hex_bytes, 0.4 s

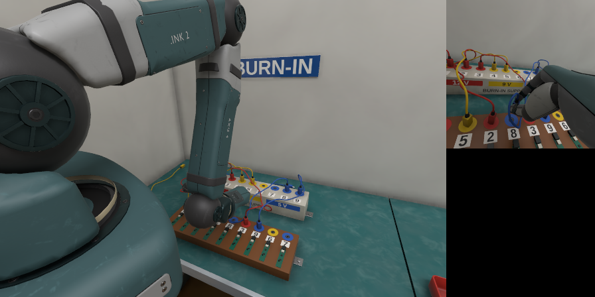R 6 426 542, -11 83 54, 84 -22 50, 1, tips 15 36 124, 16 59 125, 6 45 63. Base. Camera 508, -2 39 92, 100 6 0

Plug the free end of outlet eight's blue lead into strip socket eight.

7E37ED83A83481D876FFF7FF8107F6800800800800800800800800800
